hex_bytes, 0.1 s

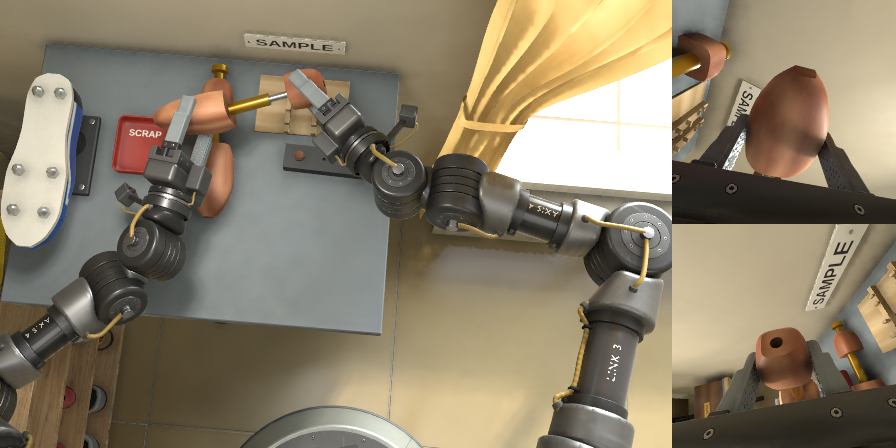R -33 1102 456, -62 23 75, 23 97 -10, 49. L -188 1136 426, 26 3 96, -23 -97 10, 70. Base. Camera 1286, 1 97 23, 100 -1 0

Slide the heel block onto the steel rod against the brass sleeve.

7B180682C800800800A3D800800800800800800733800800800
